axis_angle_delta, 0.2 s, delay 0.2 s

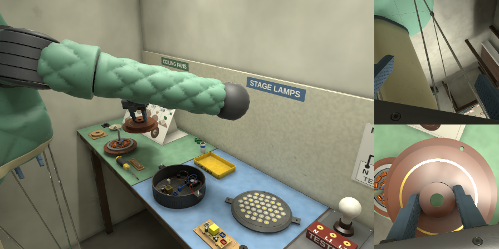R 596 -107 195, 31 10 -95, 28 -96 0, 46. L 244 277 -7, -16 -65 -74, 51 -70 50, 110. Base. Camera -295 -895 679, 79 46 -41, 50 -87 -2

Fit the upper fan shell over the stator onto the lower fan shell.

right position: -1.1 9.7 -0.4; rotation: 0.00 -0.09 -1.00 1.5; gripper: 3.6
left position: 0.0 0.1 0.0; rotation: -0.58 -0.80 0.15 0.1
base: 0.0 0.0 0.0
